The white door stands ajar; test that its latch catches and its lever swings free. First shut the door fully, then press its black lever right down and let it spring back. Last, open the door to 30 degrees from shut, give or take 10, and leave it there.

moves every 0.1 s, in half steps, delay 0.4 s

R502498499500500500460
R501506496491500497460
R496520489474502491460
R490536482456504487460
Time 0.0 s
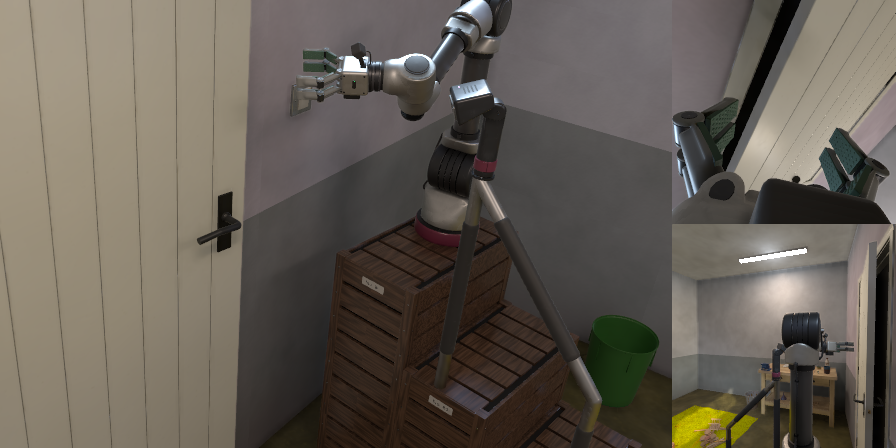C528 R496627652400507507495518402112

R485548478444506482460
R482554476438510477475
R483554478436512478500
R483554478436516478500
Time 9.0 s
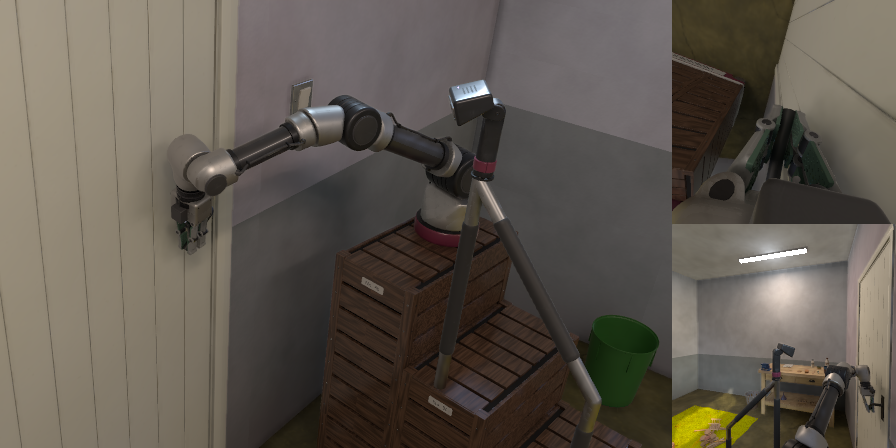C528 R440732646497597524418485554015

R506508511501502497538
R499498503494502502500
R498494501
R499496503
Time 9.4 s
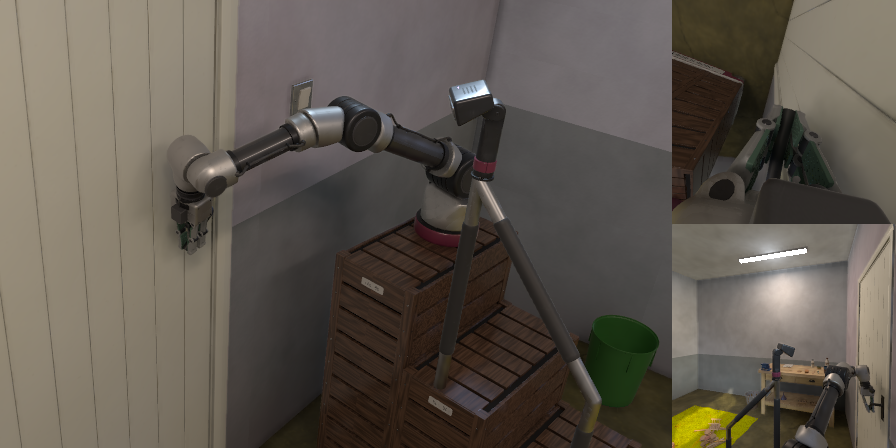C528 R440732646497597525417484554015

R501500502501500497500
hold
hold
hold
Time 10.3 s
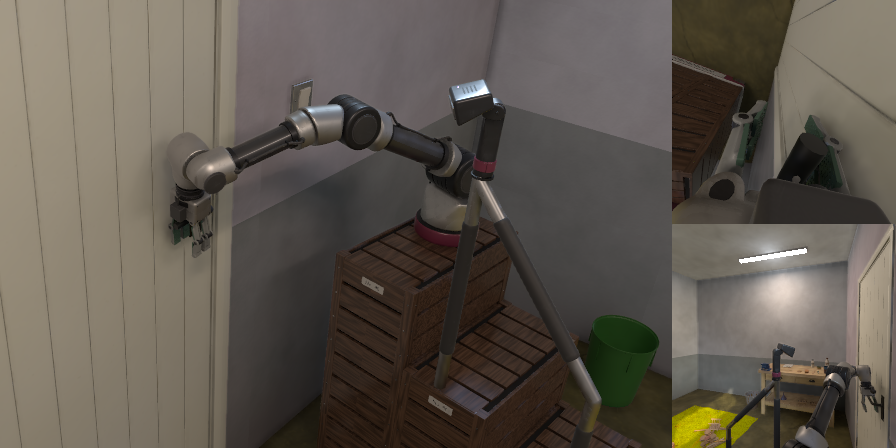C528 R439732646497598522418485555053

R498456492457500530500
R499468498471500520500
R503480501485500511500
R503490501494500506460
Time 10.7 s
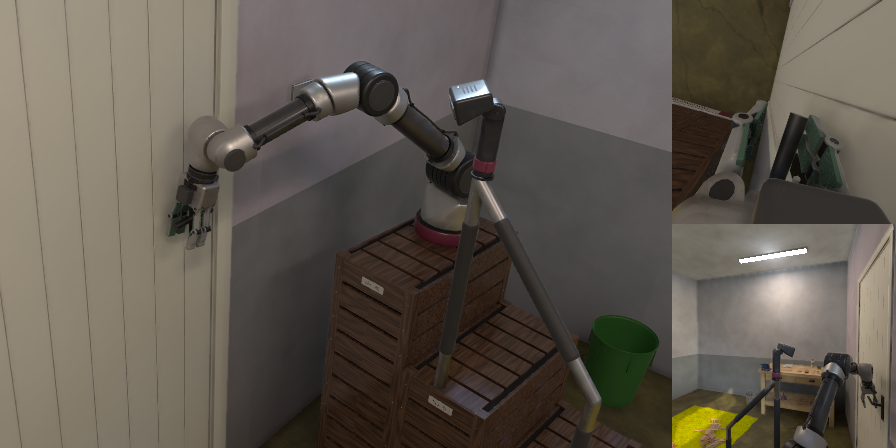C528 R437724642476597491421486560053

R503494501499500503466
hold
hold
hold
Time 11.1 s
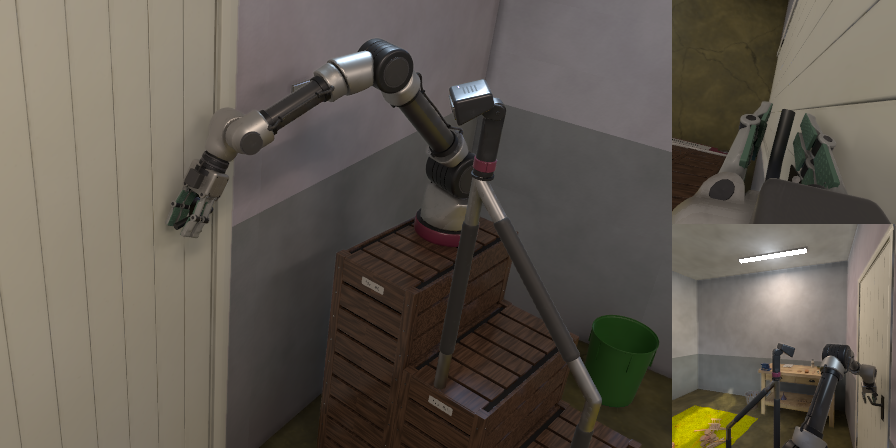C528 R436718641461587470423487563034

hold
hold
R503510501513500489500
R506526505529500478500
R509544510543500470500
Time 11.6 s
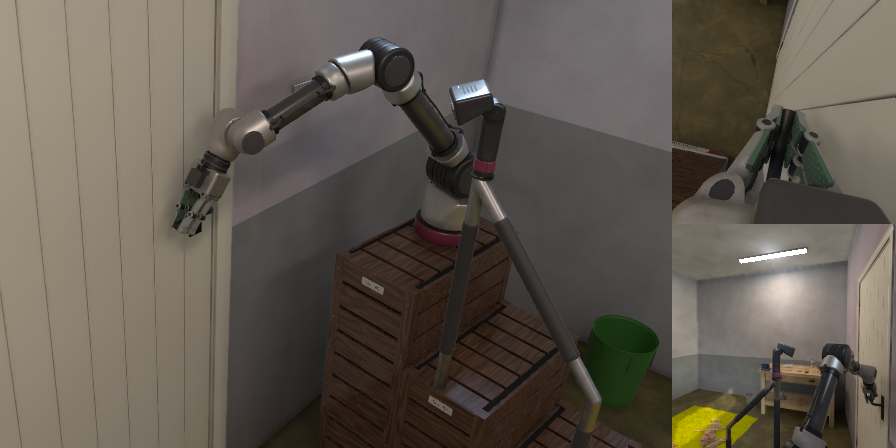C528 R436718641461587470423487563015

R513552515548498466500
R517554522548498466500
R519548526545498469500
R519536521533500477500
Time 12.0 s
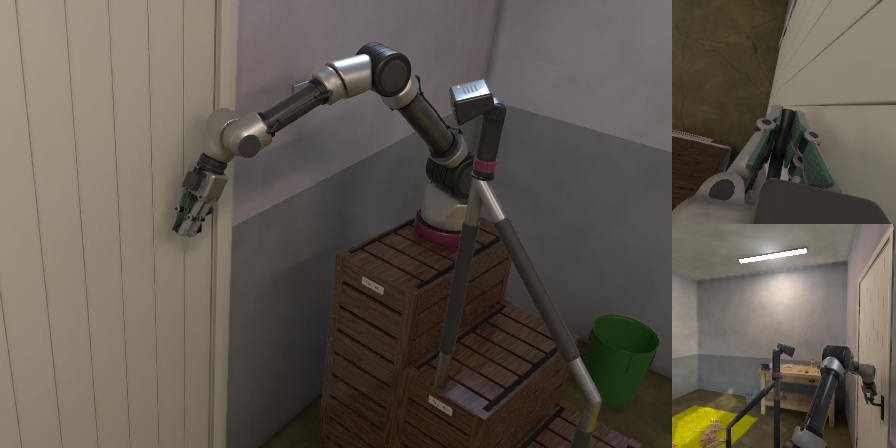C528 R436721641467592480423486562015

R523522512521502487500
R531510492509506495500
R544504474501508497500
R555494449490512507500
